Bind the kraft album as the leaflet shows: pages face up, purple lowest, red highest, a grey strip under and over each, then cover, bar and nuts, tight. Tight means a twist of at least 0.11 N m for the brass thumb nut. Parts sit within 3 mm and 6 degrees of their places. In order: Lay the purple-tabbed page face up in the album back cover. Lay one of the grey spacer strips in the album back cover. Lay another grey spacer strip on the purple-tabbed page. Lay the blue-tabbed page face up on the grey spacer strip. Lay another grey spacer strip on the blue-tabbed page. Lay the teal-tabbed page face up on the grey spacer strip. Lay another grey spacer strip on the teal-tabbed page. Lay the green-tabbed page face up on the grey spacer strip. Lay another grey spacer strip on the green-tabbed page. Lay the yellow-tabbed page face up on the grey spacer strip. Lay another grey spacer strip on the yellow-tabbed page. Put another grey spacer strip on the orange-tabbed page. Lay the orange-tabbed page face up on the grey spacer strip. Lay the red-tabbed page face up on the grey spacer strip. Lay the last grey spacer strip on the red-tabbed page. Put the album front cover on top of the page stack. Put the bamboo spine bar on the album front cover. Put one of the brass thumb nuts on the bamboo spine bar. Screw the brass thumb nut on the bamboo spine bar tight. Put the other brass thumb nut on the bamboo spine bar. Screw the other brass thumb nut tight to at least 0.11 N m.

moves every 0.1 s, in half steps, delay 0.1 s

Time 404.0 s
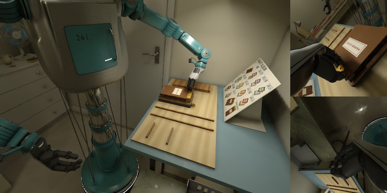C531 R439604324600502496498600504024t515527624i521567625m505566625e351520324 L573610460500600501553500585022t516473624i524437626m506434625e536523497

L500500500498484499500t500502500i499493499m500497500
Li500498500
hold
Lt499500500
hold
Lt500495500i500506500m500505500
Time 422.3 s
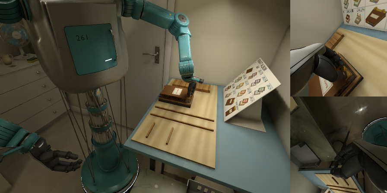C531 R439604324600502496498600504024t515527624i521567625m505566625e351520324 L566610441500600500443500418016t516471624i524441625m506438625e545517476

L498500499500526500500e502490505
L498500499500540500500
L499500497500558500500
L499500497500572500500
L498500499500586500500t499493498i499504499
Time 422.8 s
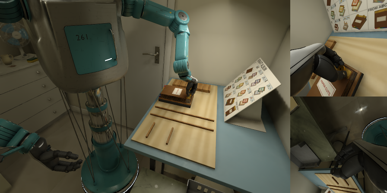C531 R440604324600502496498600504024t515527624i521567625m505566625e351520324 L566610441500600500419500442016t516471624i524441625m506438625e545515479

L498500499500594500500t499492498
L498500499500600500500t499491498i499505499m500505499e490470560
L497500501499600502500i499505498
L497500501499600502500
L497500501498602499500
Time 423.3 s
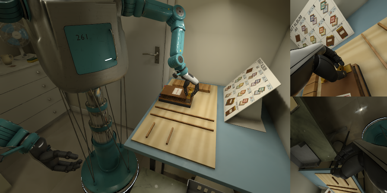C531 R440604324600502496498600504024t515527624i521567625m505566625e351520324 L565610441500600501403499524016t516470624i524441625m506438625e543508494

L498500504498602499500e488476537
L498500504499600502500
L499500502499598502500
L498500504500598500500
L500500504500598500500
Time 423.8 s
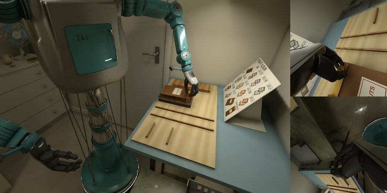C531 R439604324600502496498600504024t515527624i521567625m505566625e351520324 L565610441501600500467500594016t516471624i524442625m506438625e539505503

L502500505502598501500
L500500504499600502500
L501500503499600502500
L501500503499600502500
L502500501502600501500
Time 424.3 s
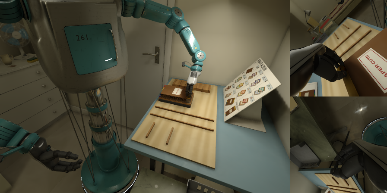C531 R440604324600502496498600504024t515527624i521567625m505566625e351520324 L565610442500600499554500584016t516470624i524441625m506438625e542512493

L504500502502600501500
L504500502500600500500
L503500499500596500500
L503500499503590499500
L503500499503578499500
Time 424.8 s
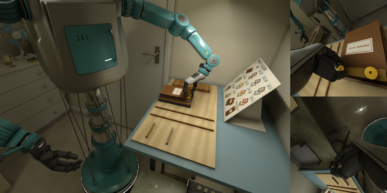C531 R440604324600502496498600504024t515527624i521567625m505566625e351520324 L565610442500600499598500521016t516470624i524441625m506438625e544518476

L503500499500562500500
L501500498500544500500
L501500498500528500500
L501500498500516500500
Lt499491497m501506497
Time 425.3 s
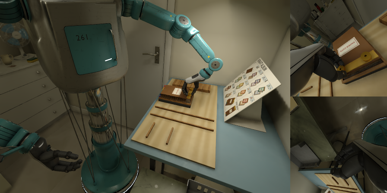C531 R440604324600502496498600504024t515527624i521567625m505566625e351520324 L565610442499600499597500477016t516470624i524441625m506438625e544520466

hold
hold
hold
L501500498501492498500t499494498i500503499m499504498
L499498497501480498500t500498500i500501500m500501500
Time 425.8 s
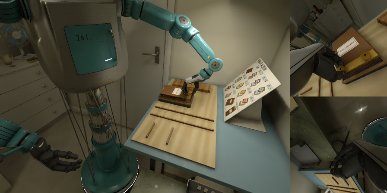C531 R439604324600502496498600504024t515527624i521567625m505566625e351520324 L565610442500600500597500476016t516470624i524441625m507438625e544520465

L499498497500462500500t500501500i500499500m500499500
L497498496500442500500t500501500i500498500m500499500
L499498497500420500500t500501500i500498500m500498500e502488553
L499498497500402500500t501502500i500497500m500498500
L500500500500390500500t501505500i500493500m500495500
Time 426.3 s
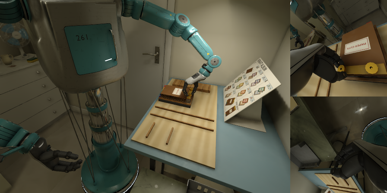C531 R440604324600502496498600504024t515527624i521567625m505566625e351520324 L565610442500600501597499526021t515473624i524438625m507435625e545518472

L500500500498382499500i499492500
L500498500498380499500t500502500i500495500
L500498500497380501500t499499500i500498500
L500498500497380501500
L499500502498382499500
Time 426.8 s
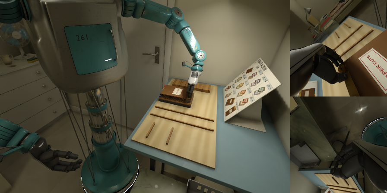C531 R439604324600502496498600504024t515527624i521567625m505566625e351520324 L565610441500600501525499597030t515476624i524431625m507431625e541511496

L499500502498404499500
L499498497498428499500
L500498496498440499500e510476489
L501498498499442497500e505488494
L500502504503424499500e496508503
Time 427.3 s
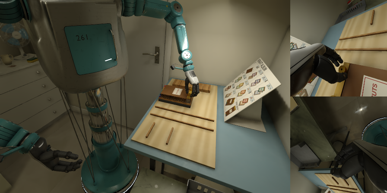C531 R440604323600502496498600504024t515527624i521567625m505566625e351520324 L566610441500600499447500585030t515476624i524431625m507431625e540503502

L501500503502400501500
L498502504502384501500e513522466
L501500498501380498500
L501500498501378498500
L500500500501380498500e519534424
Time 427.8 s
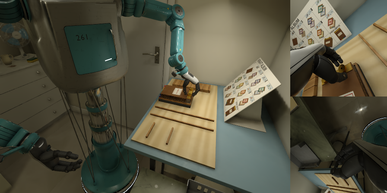C531 R439604324600502496498600504024t515527624i521567625m505566625e351520324 L566610441499600500401499513030t515476624i524431625m507431625e542508496

L500500500501384498500
L504498497501390498500e511528427
L501500498500404500500
L502498496501422498500
L501500498501446498500
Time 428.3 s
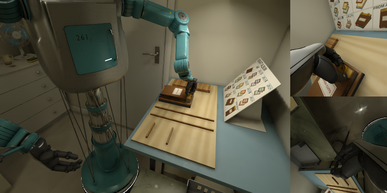C531 R440604324600502496498600504024t515527624i521567625m505566625e351520324 L565610442500600500432500426030t515476624i524431625m507431625e545515480

L501500498500466500500
L503500499500484500500
L503500499500494500500
hold
hold
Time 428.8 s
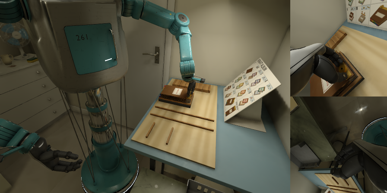C531 R439604324600502496498600504024t515527624i521567625m505566625e351520324 L566610442500600500450500413030t515476624i524431625m507431625e545517475

Lt500495500i500504500m500505500
hold
Lt500495500i500504500m500505500
Lt500501500i500505500m500505500
Lt500501500m500505500
Li500505500m500506500
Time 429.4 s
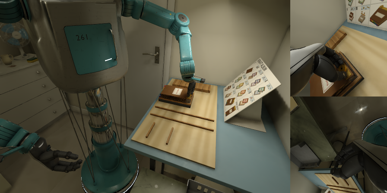C531 R439604324600502496498600504024t515527624i521567625m505566625e351520324 L565610441500600500450500413020t515473625i524437625m507438626e545517475

Lt500498500i500501500m500501500
Lt501493498i499501499m500502498
Lt501490498i499502499m500503498
Li499503499
L500500500500502500500i499504499m499505498
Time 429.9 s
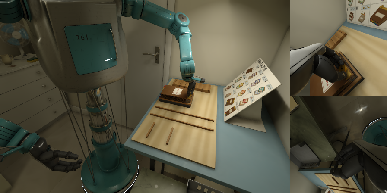C531 R439604324600502496498600504024t515527624i521567625m505566625e351520324 L565610442500600500450500413018t515471624i524438625m507439625e545517475

L500500500500510500500
L500500500500520500500t501492498i500505499
L500500500500534500500e503488513
L501500498500550500500
L501500498500568500500
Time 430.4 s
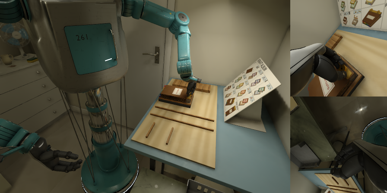C531 R440604324600502496498600504024t515527624i521567625m505566625e351520324 L566610442500600500435500424017t515471624i524438625m506440625e545516477

L501500498500584500500t500493499i499504499m500503499
L500500500500594500500e494474555
L500500500500600500500t500491498m500504499
L500500500499602502500t500490497i499505498
L500500500497602501500i499506498m500505498
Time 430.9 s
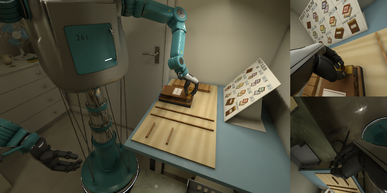C531 R440604324600502496498600504024t515527624i521567625m505566625e351520324 L566610441500600501400500503017t515471624i524438625m506440626e543509493

L500500500498602499500
L498500499500602500500
L498500499500602500500e491478527
L498500499499602502500
L498500499499602502500
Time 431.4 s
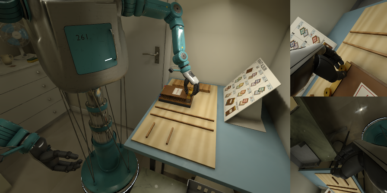C531 R440604324600502496498600504024t515527624i521567625m505566625e351520324 L566610441501600500442500582017t515471624i524438625m506440625e540504502

L497500501499602502500
L497500501501602503500
L499500502501602503500
L499500502499602502500
L499500502500602500500
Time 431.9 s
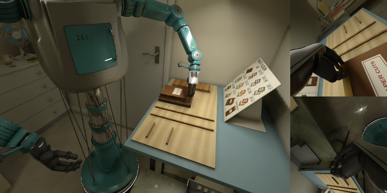C531 R439604324600502496498600504024t515527624i521567625m505566625e351520324 L566610441500600500521500598017t515471624i524438625m506440625e540508499

L498500499500602500500
L498500499502602501500
L499500502502600501500
L499500502502598501500
L500500500502594501500
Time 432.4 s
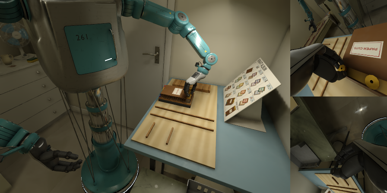C531 R440604323600502496498600504024t515527624i521567625m505566625e351520324 L565610441500600499594500535017t515471624i524438625m506440625e545517476

L500500500502584501500t499494499i499504499m500503499
L500500500501568498500e503496450
L500500500501552498500
L502500501500534500500t499493498
L500500500500518500500
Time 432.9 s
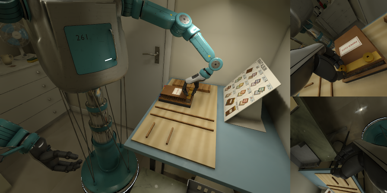C531 R439604324600502496498600504024t515527624i521567625m505566625e351520324 L565610441500600500598500481017t514471624i524438625m506440626e545517465

L500500500500508500500
hold
hold
L500500500500490500500t500494499
L500500500500480500500t500498500i500502500m500501500
